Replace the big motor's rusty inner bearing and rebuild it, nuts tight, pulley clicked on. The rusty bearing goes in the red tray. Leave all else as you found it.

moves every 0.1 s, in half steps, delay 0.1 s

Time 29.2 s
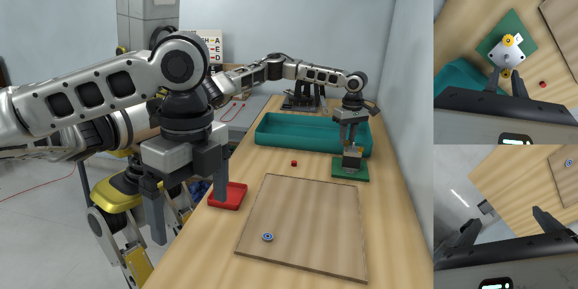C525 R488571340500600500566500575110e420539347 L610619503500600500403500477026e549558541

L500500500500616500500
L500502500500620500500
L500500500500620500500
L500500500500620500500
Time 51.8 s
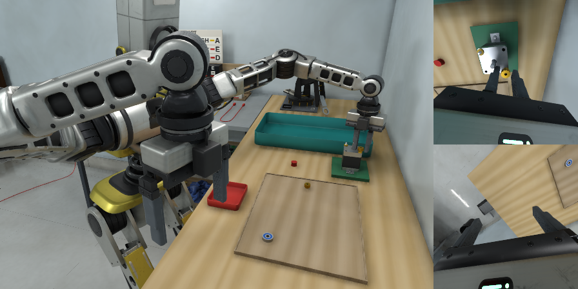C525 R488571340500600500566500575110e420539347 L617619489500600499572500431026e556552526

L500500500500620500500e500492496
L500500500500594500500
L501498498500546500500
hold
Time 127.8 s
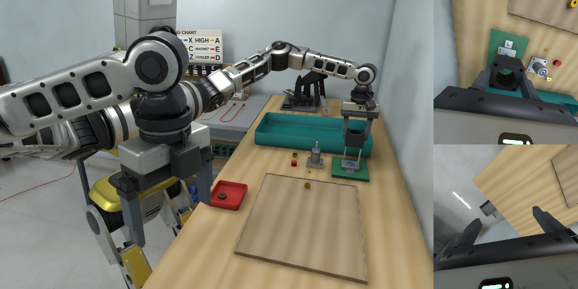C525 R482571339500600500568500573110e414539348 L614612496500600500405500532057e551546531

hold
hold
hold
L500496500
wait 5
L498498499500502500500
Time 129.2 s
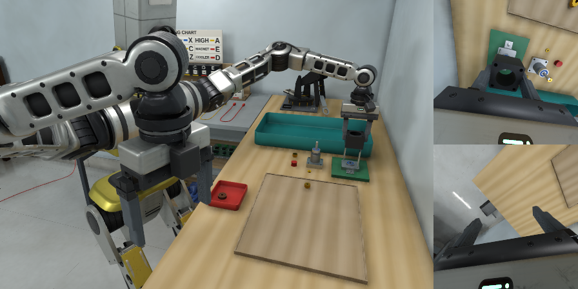C525 R482571339500600500568500573110e414539348 L614613496500600500406500533057e551546530

L498504499
L500502500
L500500500
hold
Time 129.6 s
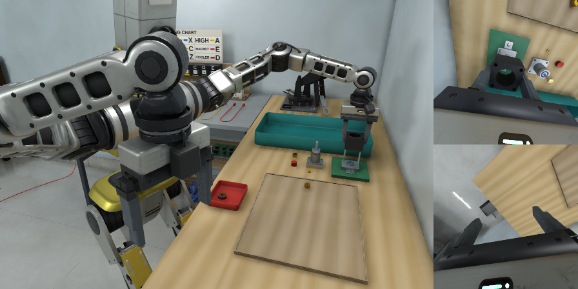C525 R482571339500600500568500573110e414539348 L614614496500600500406500533057e551547530

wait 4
L498494499
hold
hold
hold
L500504500
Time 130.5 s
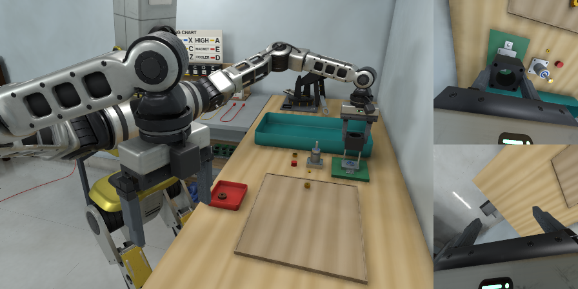C525 R482571339500600500568500573110e414539348 L614614496500600500406500533057e551547531

L500516500
L498532499
L498544499
L497550501
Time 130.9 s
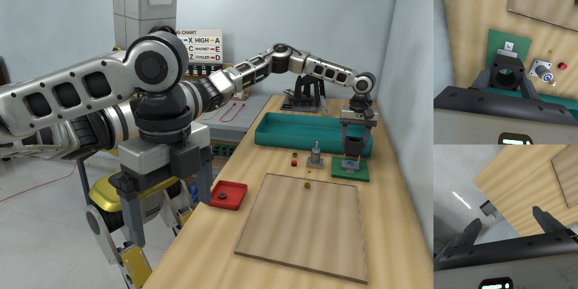C525 R482571339500600500568500573110e414539348 L614620496500600500406500533057e552548530

L500550500
L500538500
L500524500
L498510499
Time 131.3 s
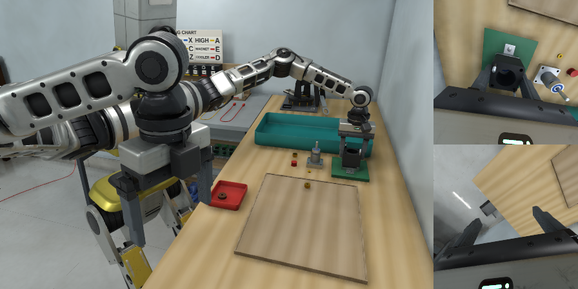C525 R482571339500600500568500573110e414539348 L614630496500600500406500533057e554551529

L498502499
hold
hold
L500500500500502500514
L500500500500502500507
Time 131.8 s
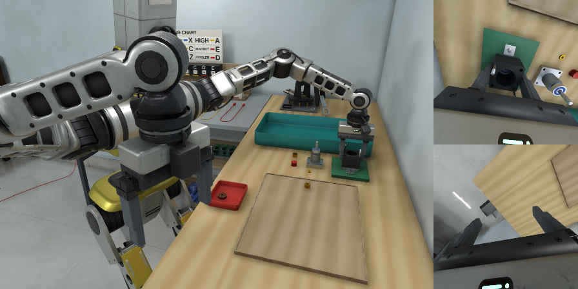C525 R482571339500600500568500573110e414539348 L614631496500600500406500533062e554552529

hold
hold
L499494502
L499480502
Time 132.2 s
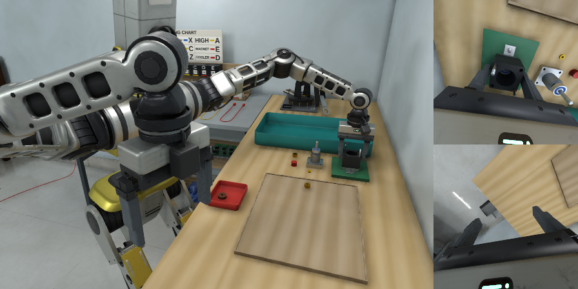C525 R482571339500600500568500573110e414539348 L614631496500600500406500534064e554552529

L497460501
L495440502
L477432510
L448436522e465526570
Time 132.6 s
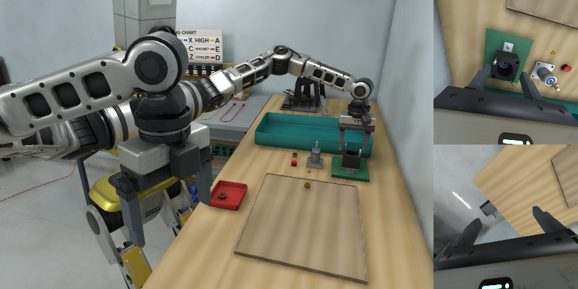C525 R482571339500600500568500573110e414539348 L611619497500600500406500534064e551549533

L429450532e460584589
L419470535
L422486533e466654547
L429498527e470620520
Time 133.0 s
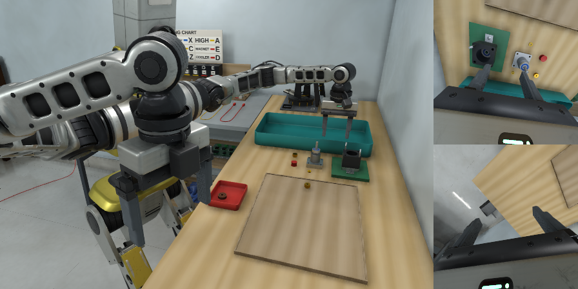C525 R482571339500600500568500573110e414539348 L597611502501600499406501534064e544567548

L441508530e467576517
L461514521e476542512
L480516513503498503500e483518510
L491512505e493502506
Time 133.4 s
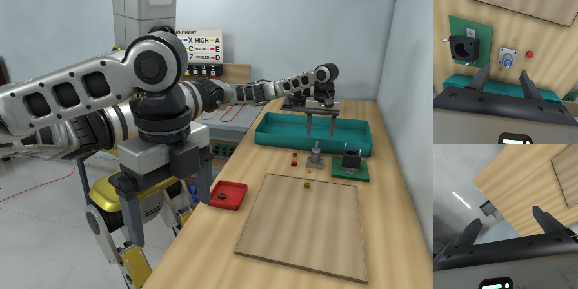C525 R482571339500600500568500573110e414539348 L587613508501600500406501534064e537587551

Le499496502
L500500500500500500500
L500500500
hold
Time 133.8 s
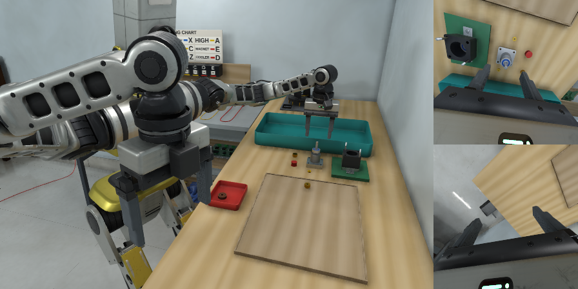C525 R482571339500600500568500573110e414539348 L586614508500600500406500533064e537587552

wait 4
L502502501
hold
L500500500
hold
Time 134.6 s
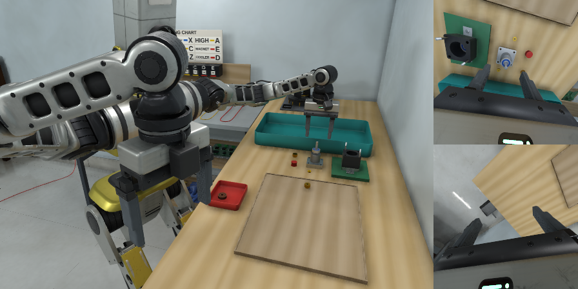C525 R482571339500600500568500573110e414539348 L586614508500600500406500533064e536587552

L500500500500500500460
L500506500500500500460
L500516500500500500460e496496505
L500530500500500500488e489496511
L500542500e487502510
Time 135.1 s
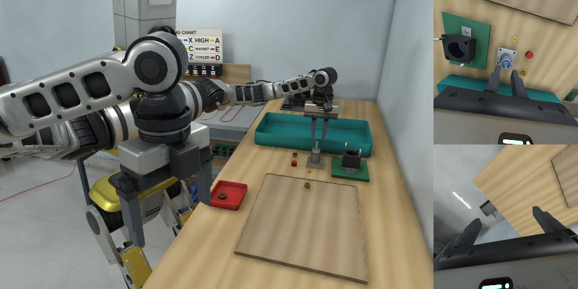C525 R482571339500600500568500573110e414539348 L586617508500600500406500533024e536587552

L500540500
L500532500
L500518500
hold
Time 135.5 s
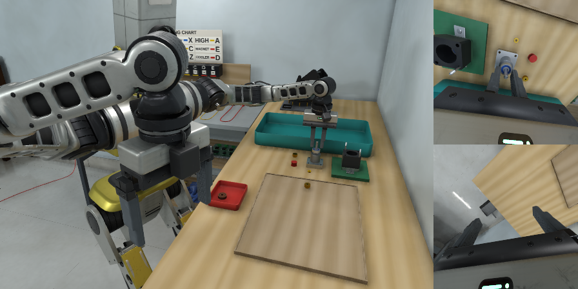C525 R482571339500600500568500573110e414539348 L586625508500600500406500533022e534588554

L500502500
hold
hold
hold
L500500500500500500478
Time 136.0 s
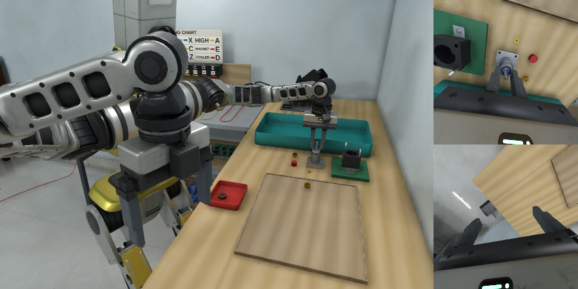C525 R482571339500600500568500573110e414539348 L586625508500600500406500533022e534588554

hold
hold
hold
L500496500
L500490500
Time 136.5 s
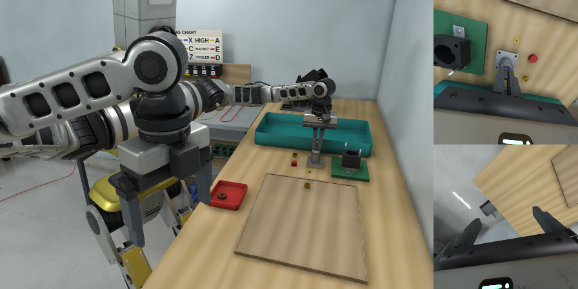C525 R482571339500600500568500573110e414539348 L586625508500600500406500533007e534588554

L501478498
L501462498
L505446498
L513430494
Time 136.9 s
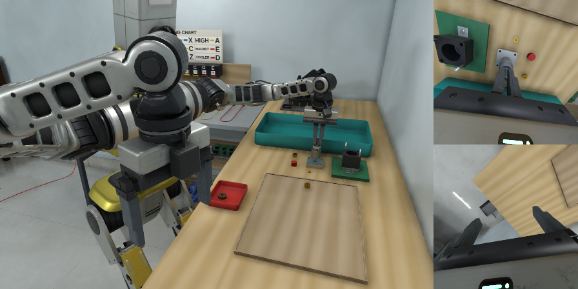C525 R482571339500600500568500573110e414539348 L587618508500600500406500533007e536586553

L526424489
L544424481
L562434473
L576452466
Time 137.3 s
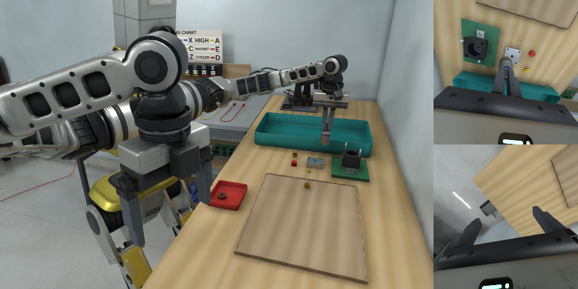C525 R482571339500600500568500573110e414539348 L594604505499600500406499533007e541575550

L581476464
L576504466e535436434
L561528473e529470445
L536546484
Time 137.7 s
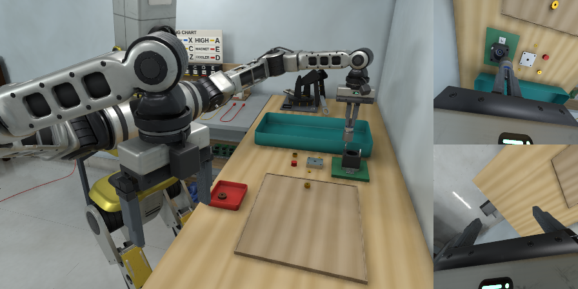C525 R482571339500600500568500573110e414539348 L610601497499600500406499533007e549554538

L517546496
L504538500
L500524500
L497510501
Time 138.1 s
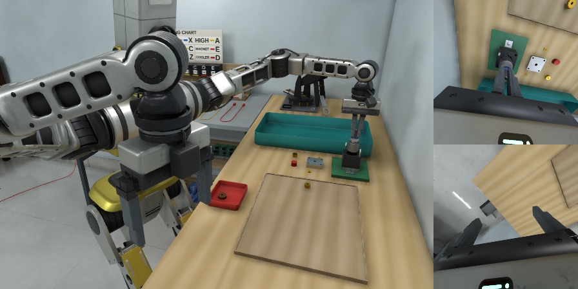C525 R482571339500600500568500573110e414539348 L614609496500600500406500533007e552553533

L499504502
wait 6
L498498499
L498500499
L498504499
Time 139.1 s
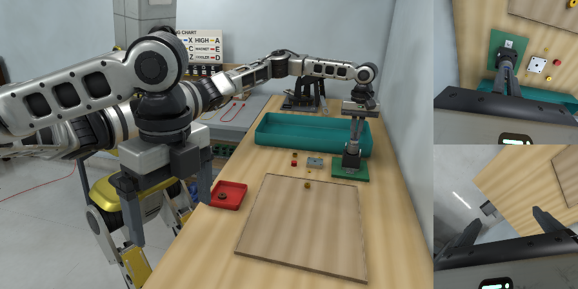C525 R482571339500600500568500573110e414539348 L614611496500600500406500533007e552554533

L500506500
L500508500
L500508500
L500508500
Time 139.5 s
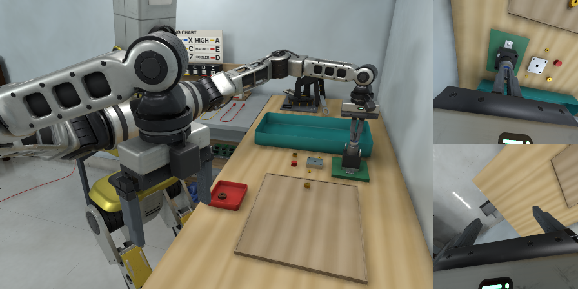C525 R482571339500600500568500573110e414539348 L614612496500600500406500533007e552554533

L500508500
L498510499
L498510499
L500510500
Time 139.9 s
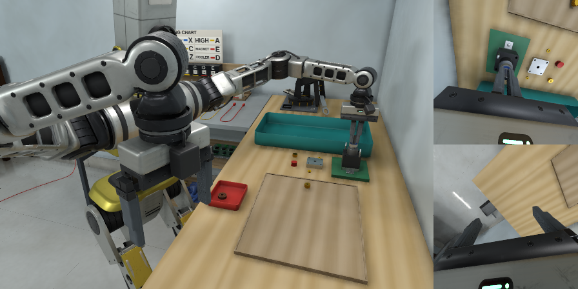C525 R482571339500600500568500573110e414539348 L614615496500600500406500533007e552555534

L500508500
L500508500
L500510500
L500510500
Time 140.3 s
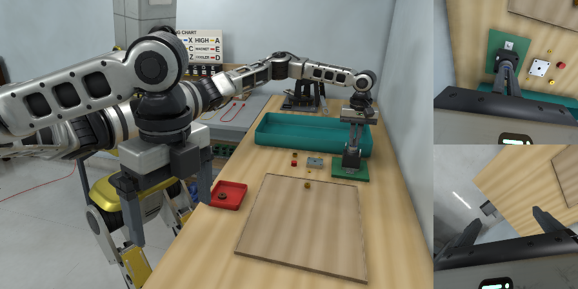C525 R482571339500600500568500573110e414539348 L614617496500600500406500533007e552556533

L500508500
L500508500
L500508500
L500508500
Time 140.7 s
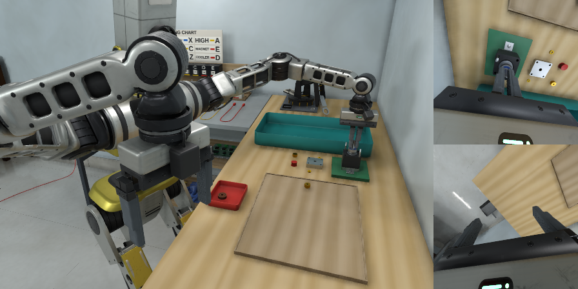C525 R482571339500600500568500573110e414539348 L614619496500600500406500533007e553556533

L498504499
hold
L500498500
hold
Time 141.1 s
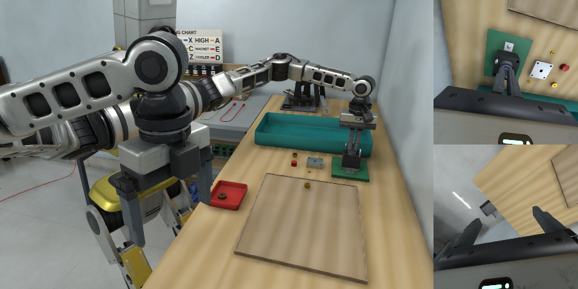C525 R482571339500600500568500573110e414539348 L613621496500600500406500533007e553556533

hold
L500500500500500500540
L500500500500500500540
L500500500500500500540
L500500500500500500528
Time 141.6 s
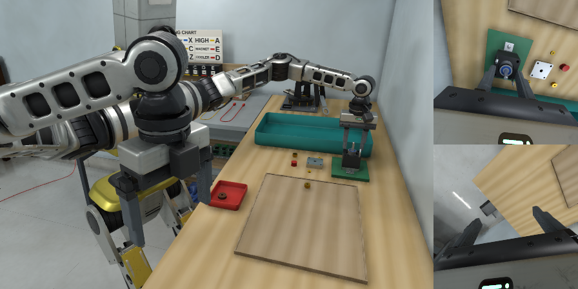C525 R482571339500600500568500573110e414539348 L614621496500600500406500533049e553556533

hold
hold
L499496502
L499484502
L495468502
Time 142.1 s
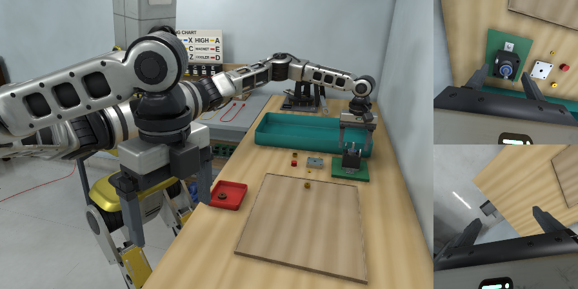C525 R482571339500600500568500573110e414539348 L614620496500600500406500533071e553556533

L485450505
L466448514
L439468527
L423496536
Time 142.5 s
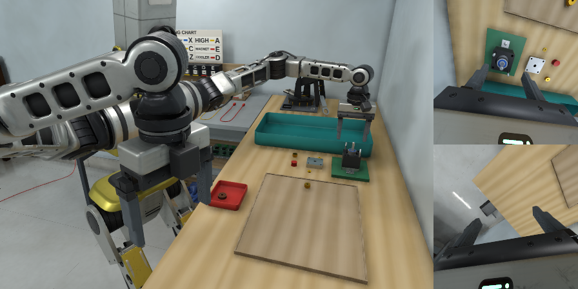C525 R482571339500600500568500573110e414539348 L610611497500600500406500533071e550556538

L419526536
L422552533e450614549
L435570528
L452576522
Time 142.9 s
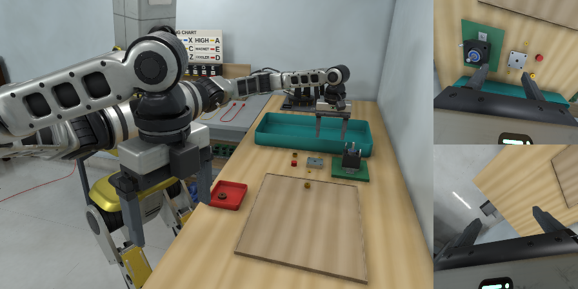C525 R482571339500600500568500573110e414539348 L591617505501600500406501533071e537582553

L474572511
L487560506500500500500
L495542502
L497526501
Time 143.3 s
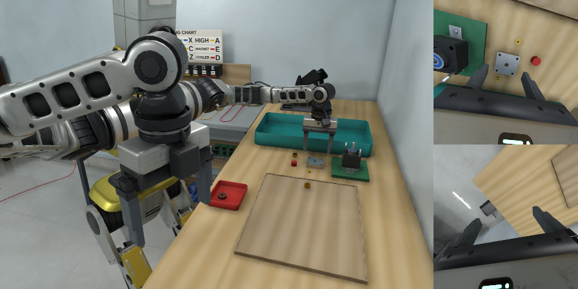C525 R482571339500600500568500573110e414539348 L586631508500600500406500533071e532589555

L500512500
L500504500
hold
hold
L503512499
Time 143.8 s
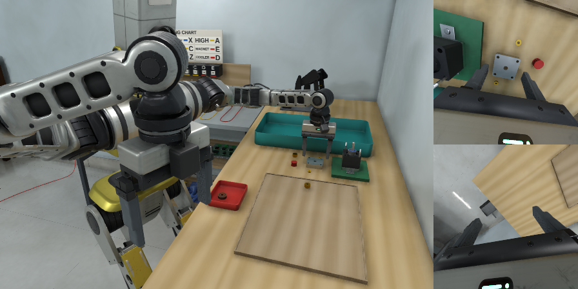C525 R482571339500600500568500573110e414539348 L586634508500600500406500533071e532590555

L503526499
L500534500
L500532500
L500520500
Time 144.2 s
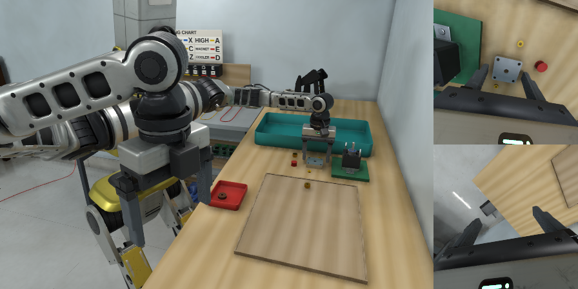C525 R482571339500600500568500573110e414539348 L586638508500600500406500533071e532590555

L500508500
L500502500500498500500
hold
hold
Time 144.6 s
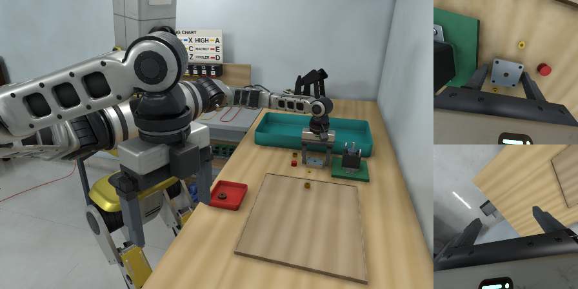C525 R482571339500600500568500573110e414539348 L586641508500600500405500532071e531591555

hold
L500500500500500500460
L500500500500500500460
L500500500500500500460
L500500500500500500490
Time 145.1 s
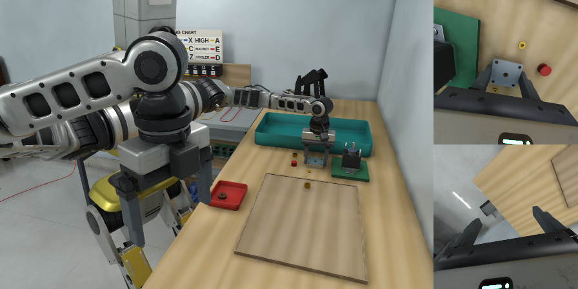C525 R482571339500600500568500573110e414539348 L586641508500600500405500532056e532591555

L500496500500500500490
L500488500500500500490
L500472500
L503456499
L511438494
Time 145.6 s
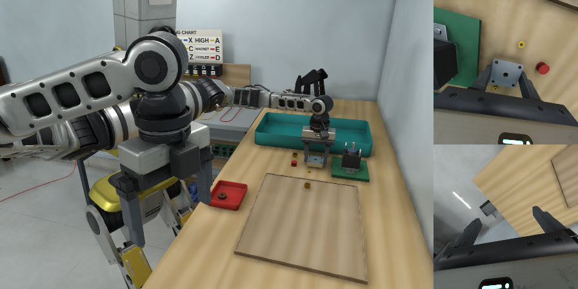C525 R482571339500600500568500573110e414539348 L586638508500600500405500532057e532591555

L522422489
L536414484
L549414481
L560420474500502500500
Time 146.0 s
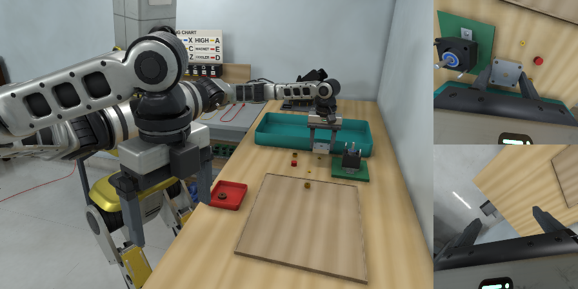C525 R482571339500600500568500573110e414539348 L592621505500600500405500532057e540577551

L568430469
L573448469e539392440
L570472470e535424434
L555502475e529460443
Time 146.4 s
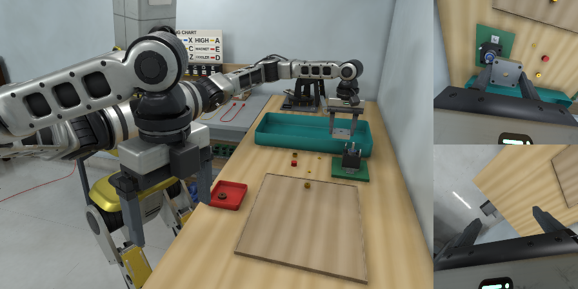C525 R482571339500600500568500573110e414539348 L605608500500600500406500533057e547558542

L535530484
L516542493
L504536500
L499524502
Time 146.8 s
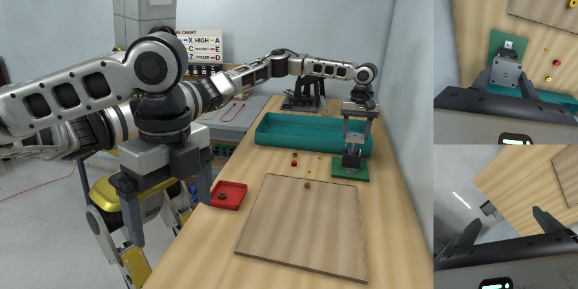C525 R482571339500600500568500573110e414539348 L614612496500600500406500533057e552553533

hold
L500504500
L500500500
hold
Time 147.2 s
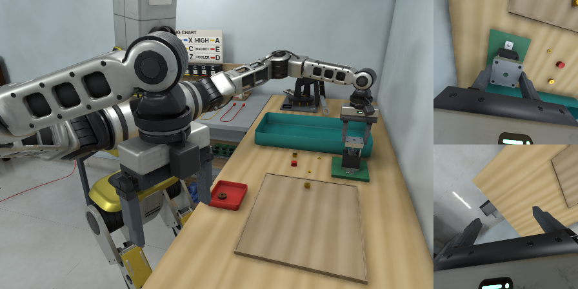C525 R482571339500600500568500573110e414539348 L614615496500600500406500533057e552554533

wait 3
L500500500
L498502499
L498504499
L499504502
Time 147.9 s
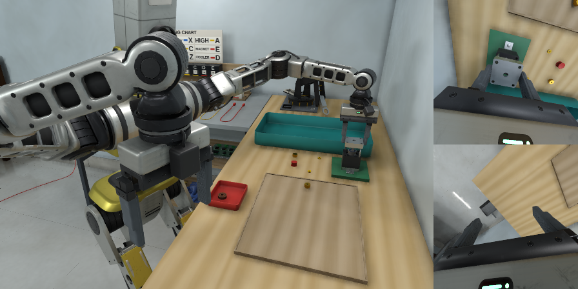C525 R482571339500600500568500573110e414539348 L613616496500600500406500533057e552554534

L499506502
L500510500
L500510500
L500510500
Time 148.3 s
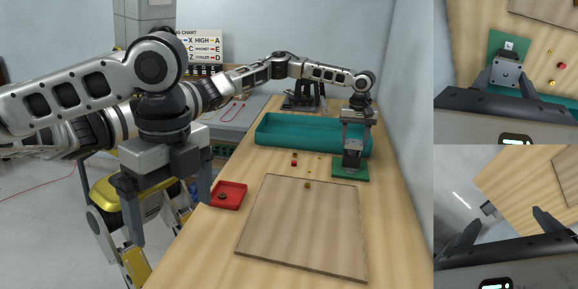C525 R482571339500600500568500573110e414539348 L613617496500600500406500533057e552555534

L500510500
L500510500
L500510500
L500512500
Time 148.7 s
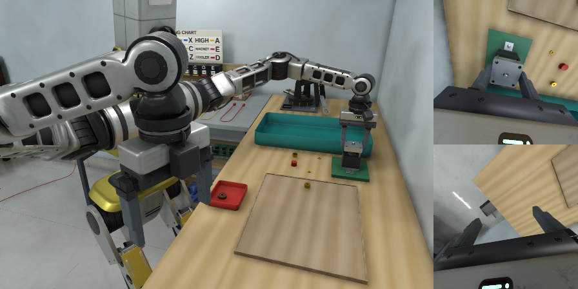C525 R482571339500600500568500573110e414539348 L613620496500600500406500533057e552555533

L500512500
L500510500
L500510500
L500510500
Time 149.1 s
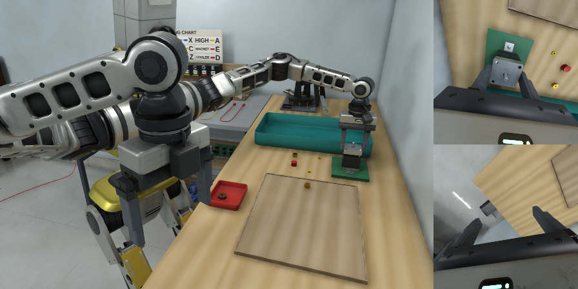C525 R482571339500600500568500573110e414539348 L613623496500600500406500533057e553556533

L500508500
hold
L498502499
hold
hold
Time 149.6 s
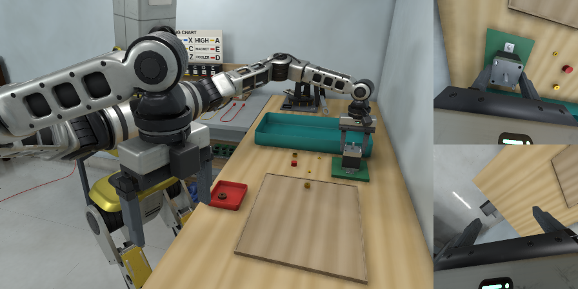C525 R482571339500600500568500573110e414539348 L613624496501600500406501533057e553556533

L500502500500500500515
L500502500500500500507
L500498500
L500486500
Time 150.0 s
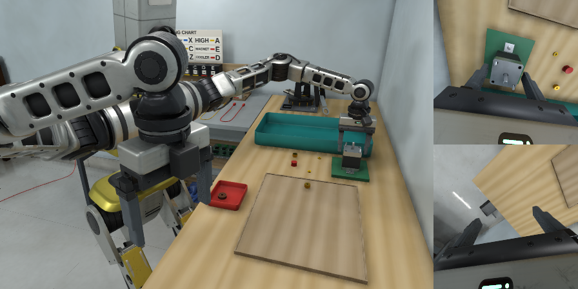C525 R482571339500600500568500573110e414539348 L613624496501600500406500533064e553556533

L498474499
L494454500
L485438500
L464444499
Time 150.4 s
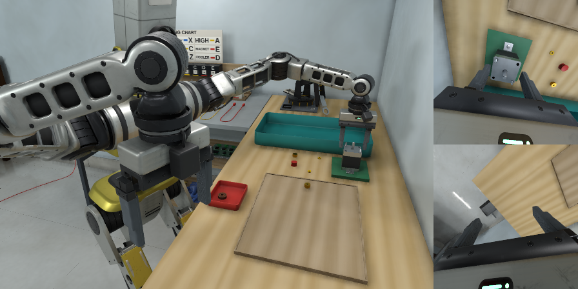C525 R482571339500600500568500573110e414539348 L613618496501600500406501533064e552555534

L444466499
L425498500501500503500
L414524500
L415546498
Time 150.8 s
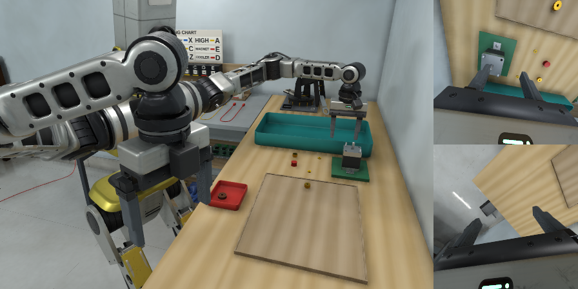C525 R482571339500600500568500573110e414539348 L599612496500600500406500533064e545564546

L421560498
L432570498e467574528
L442572499e470554520
L459566501
